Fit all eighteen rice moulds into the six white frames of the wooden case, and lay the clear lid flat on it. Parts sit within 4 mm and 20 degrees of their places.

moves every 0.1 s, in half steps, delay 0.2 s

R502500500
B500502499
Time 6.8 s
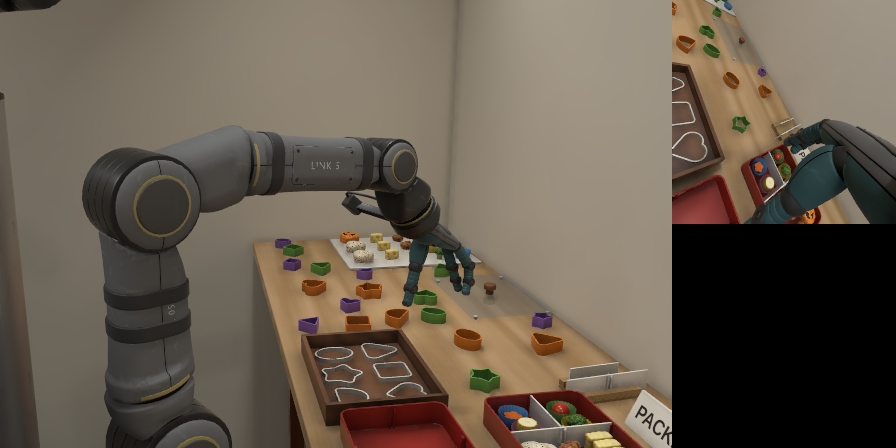C514 R536581482500600500582500558081t513490603i518589604m503590605e456535414

B501506498
B502513496
B503519494
B504526492
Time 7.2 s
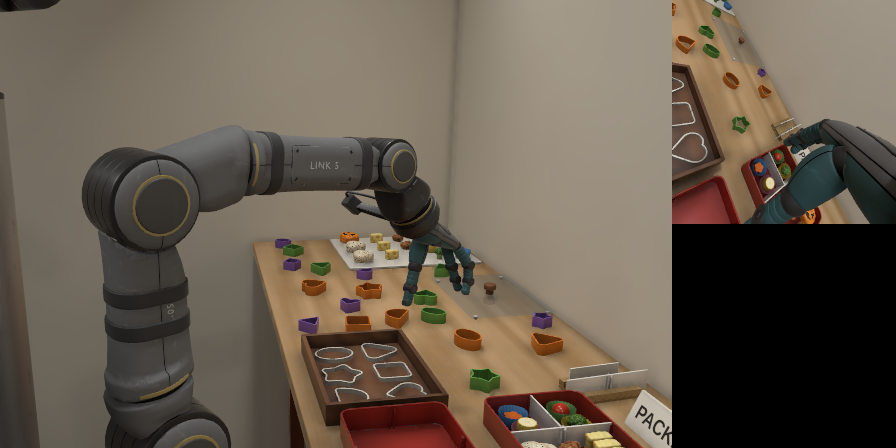C514 R535581483500600500582500557081t513490603i518589604m503590605e455535415

B505532489
B506538487
B507543486
B507549484
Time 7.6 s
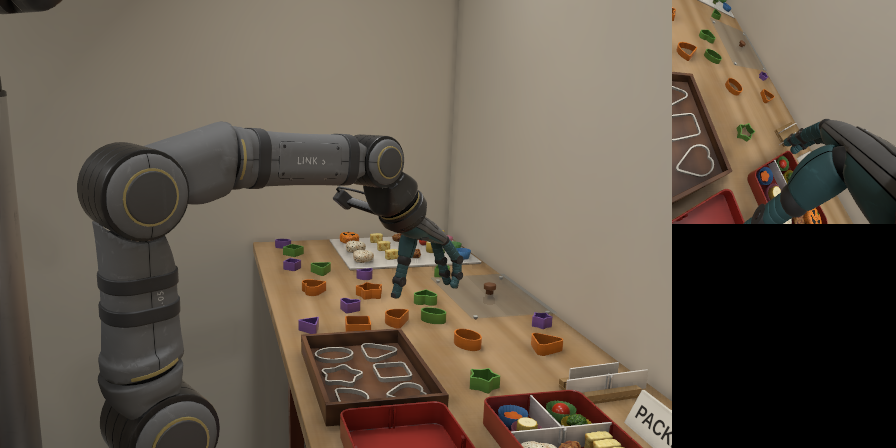C514 R532581493500600500584500555081t513490603i518589604m503590605e449535428

B508554482
B509558481
B510562480
B511565478
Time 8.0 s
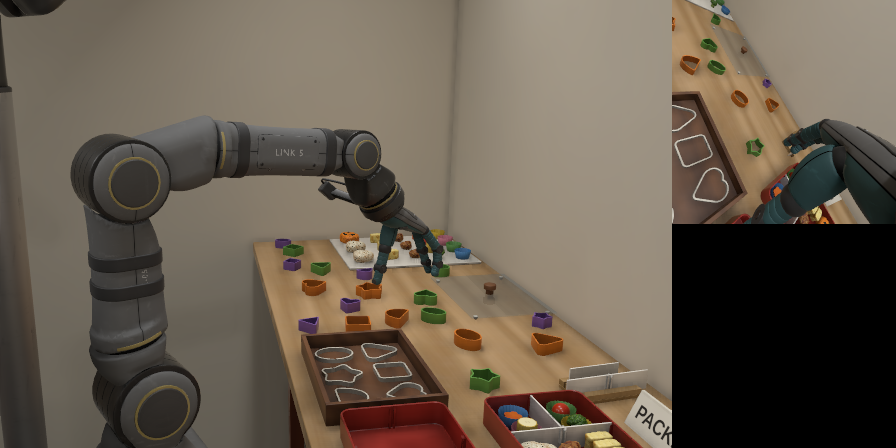C514 R526581508500600500586500551081t513490603i518589604m503590605e440535448

B512568477
B512570477
B512573476
B512574476
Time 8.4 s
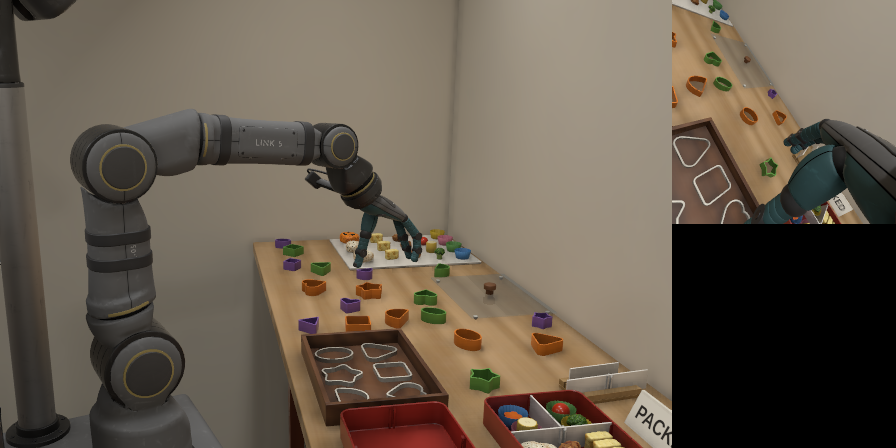C514 R520581529500600500589500545081t513490603i518589604m503590605e431535475

B512574475
B512574475
B512574475
B512573476
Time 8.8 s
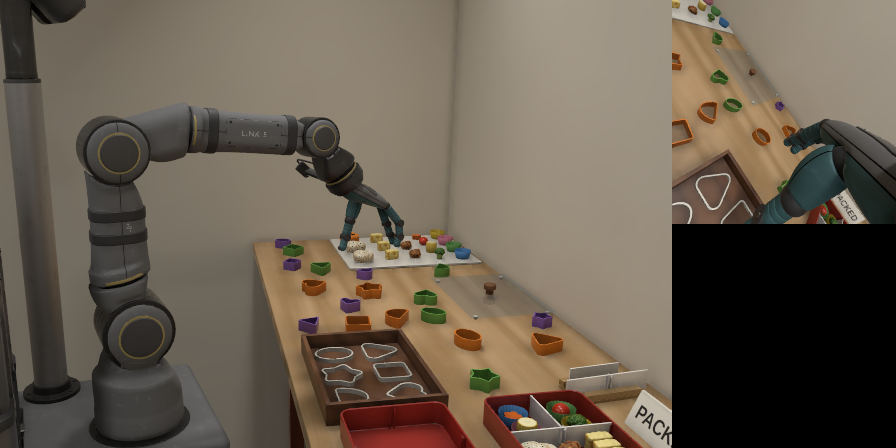C514 R515581552500600500592500538081t513490603i518589604m503590605e422535504

B512572477
B512569477
B511566478
B510563479
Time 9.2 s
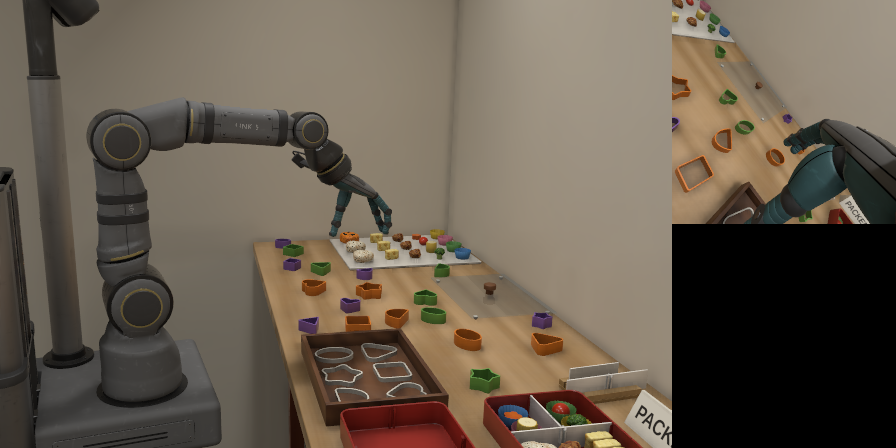C514 R512581572500600500595500532081t513490603i518589604m503590605e417535526

B509560481
B509555482
B508550483
B507545485
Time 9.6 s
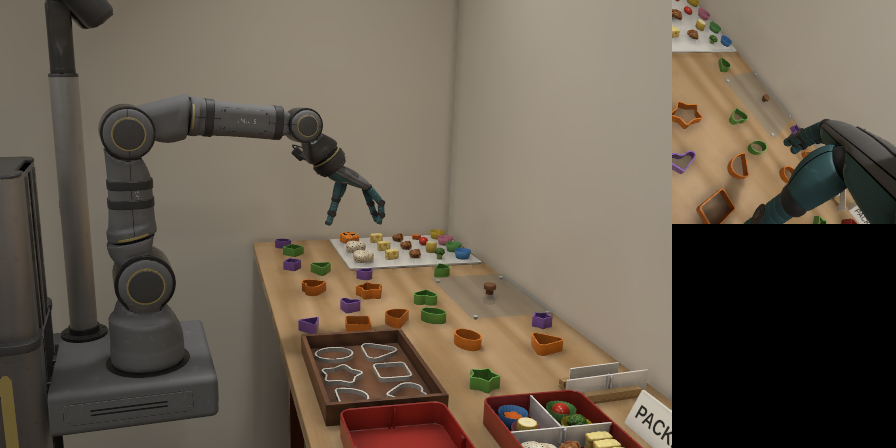C514 R510581594500600500597500526081t513490603i518589604m503590605e412535558

B506540487
B506534489
B505528490
B503522492
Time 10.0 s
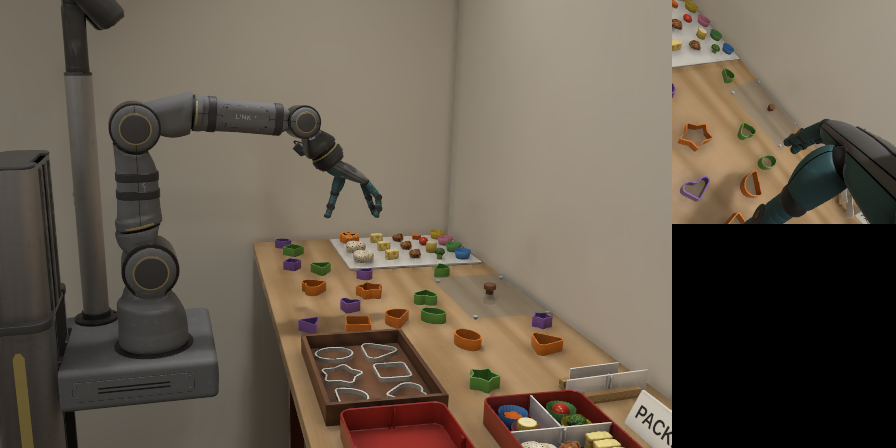C514 R510581606500600500597500522081t513490603i518589604m503590605e411535572

B502516495
B501509498
hold
hold
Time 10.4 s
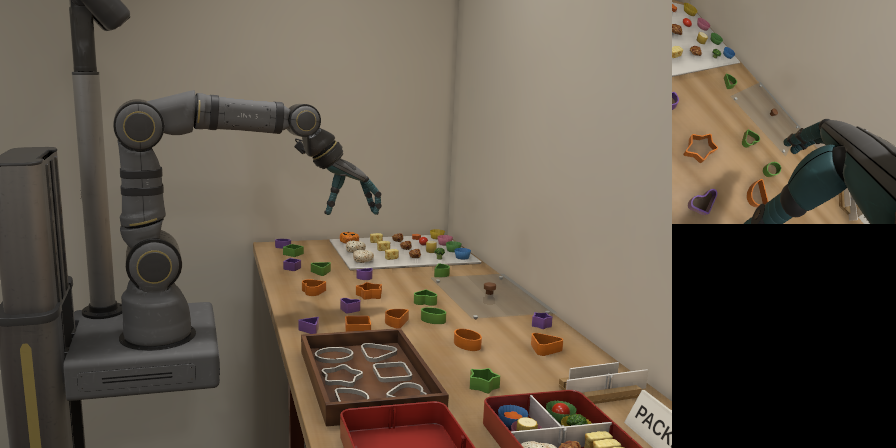C514 R510581612500600500598500521081t513490603i518589604m503590605e410535582

hold
hold
hold
R504500504500498500500
R508500522500492500500
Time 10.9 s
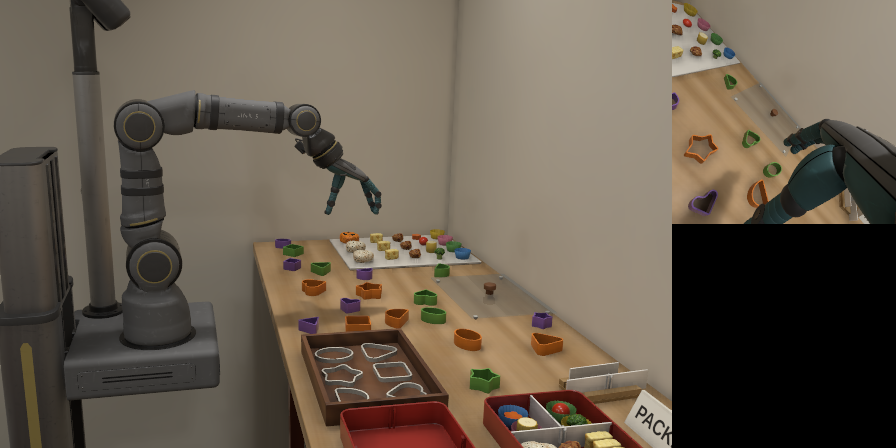C514 R510581613500600500598500521081t513490603i518589604m503590605e410535582

R515502554498484500500
R521504590498474500500
R524510626496464500500
R518516664496454500500
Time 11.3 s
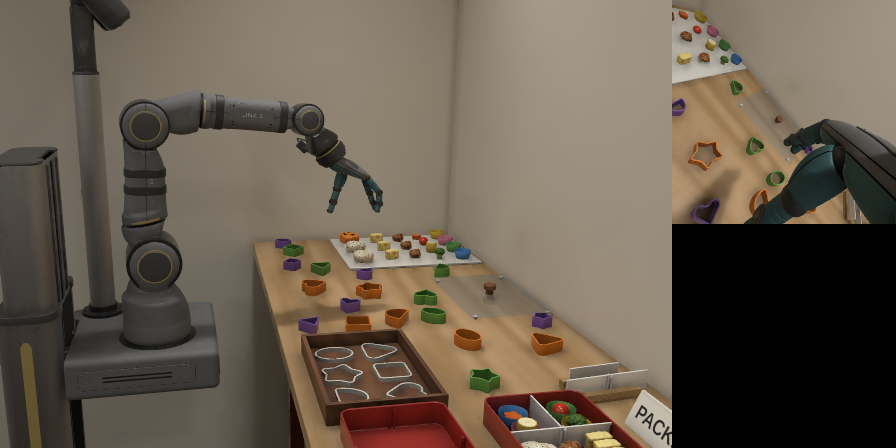C514 R512581619500600499596500527081t513490603i518589604m503590605e412535583

R506526696498446500500
R485538724500438500500e583530577
R459552742500434500500e575542597
R427564751500432498500e561554611
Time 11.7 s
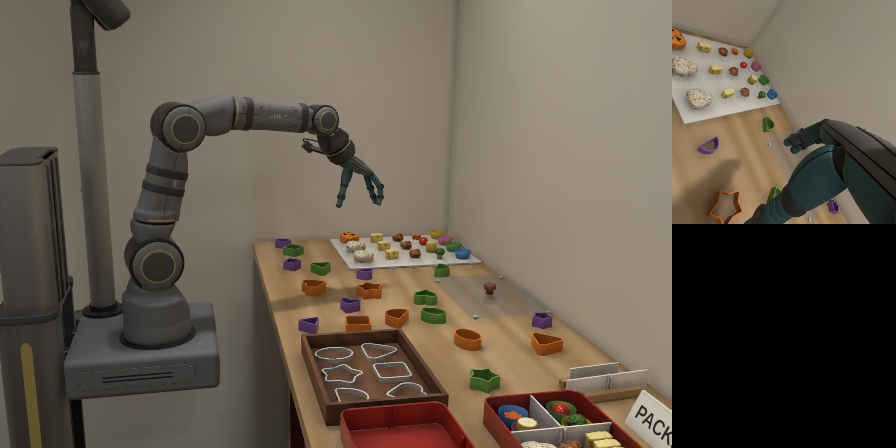C514 R515585650500600497584502554081t513490603i518589604m503590605e426536590

R399572747502434500500e545566615
R375580731504436500500e527574614
R360584704506440502500e509578608
R352582674506446502500
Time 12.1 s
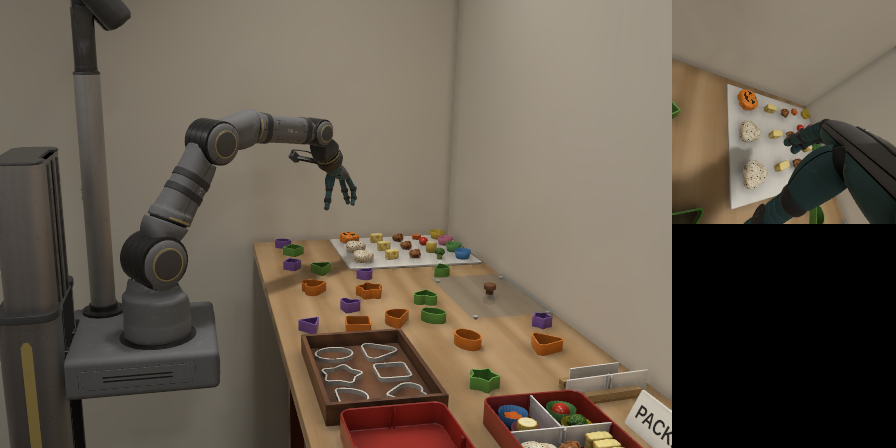C514 R501597695501600496555502584081t513490603i518589604m503590605e439546609

R356576640504454502500
R373566608504462502500
R397552577504472502500
R431534547504482502500
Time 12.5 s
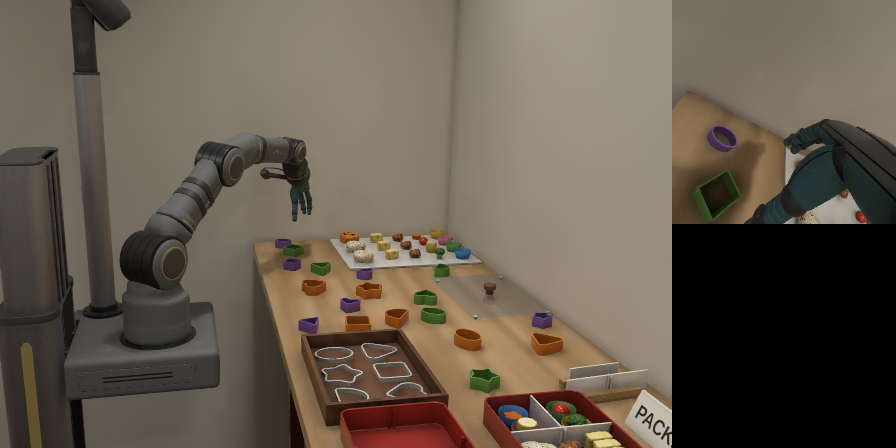C514 R472613729501600499522501598081t513490603i518589604m503590605e439563631

R464516522502490502500
R488506506
hold
hold
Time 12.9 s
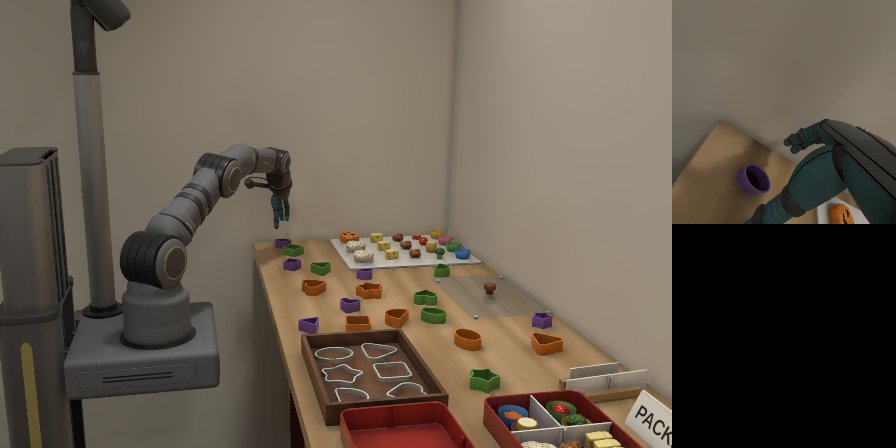C514 R463618735500600500513500599081t513490603i518589604m503590605e437568635

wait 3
R502496496
hold
hold
R502498498
hold
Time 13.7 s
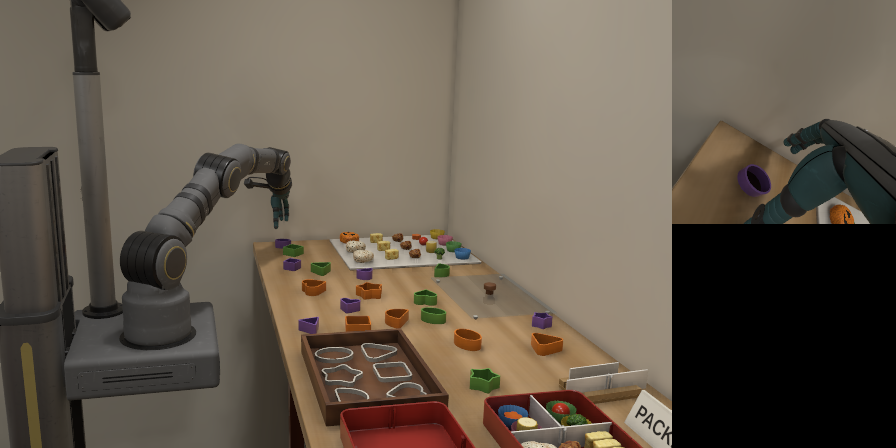C514 R463618735500600500513500599081t513490603i518589604m503590605e437568635

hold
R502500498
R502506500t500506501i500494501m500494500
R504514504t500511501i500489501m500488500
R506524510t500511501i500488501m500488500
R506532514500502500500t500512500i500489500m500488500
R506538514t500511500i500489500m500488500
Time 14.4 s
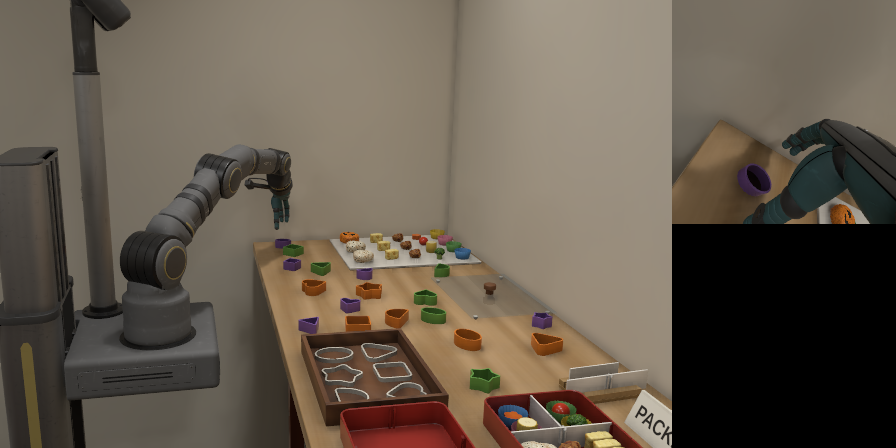C514 R464619735500600500513500599075t513495604i518582606m503584605e437568635

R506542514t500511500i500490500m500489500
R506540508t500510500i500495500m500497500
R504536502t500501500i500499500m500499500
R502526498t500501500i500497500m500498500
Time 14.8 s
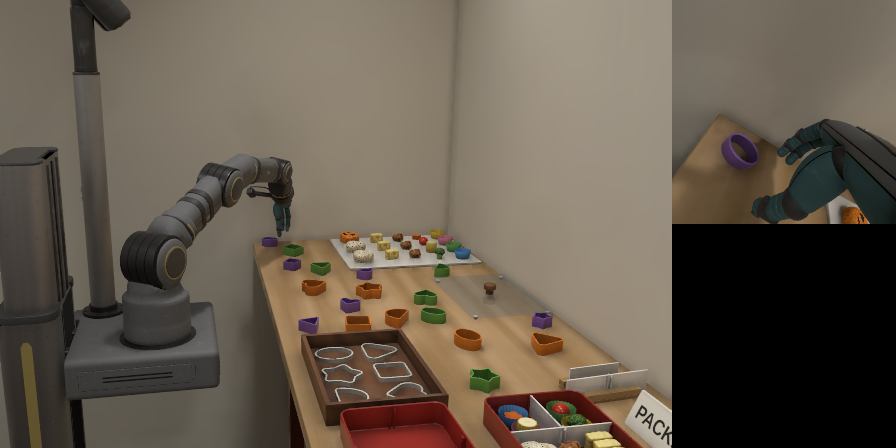C514 R465626738500600500514500599047t513509605i518568606m503568605e438574638

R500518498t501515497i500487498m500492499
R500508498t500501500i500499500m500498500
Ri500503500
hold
